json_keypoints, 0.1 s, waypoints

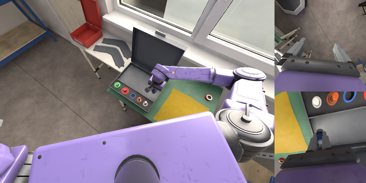R 384 -189 107, 0 0 -100, 72 69 0, 17. L 266 556 347, 0 0 -100, 0 100 0, 94. Base. Head -11 66. Camera 109 -12 763, 40 -8 -91, -20 -98 0
{"right": {"points": [384.0, -188.4, 227.3, 370.4, -201.7, 107.3, 397.3, -175.8, 107.2]}, "left": {"points": [266.2, 555.9, 467.5, 266.2, 613.1, 347.6, 266.1, 499.1, 347.4]}, "base": [0.0, 0.0, 0.000], "head": [-0.200, 1.151]}

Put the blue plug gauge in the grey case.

{"right": {"points": [391.9, -121.1, 228.1, 385.1, -128.1, 108.1, 399.5, -114.2, 108.1]}, "left": {"points": [265.2, 556.8, 466.9, 265.2, 613.9, 346.9, 265.2, 499.9, 346.8]}, "base": [-0.2, 0.0, 0.000], "head": [-0.195, 1.149]}
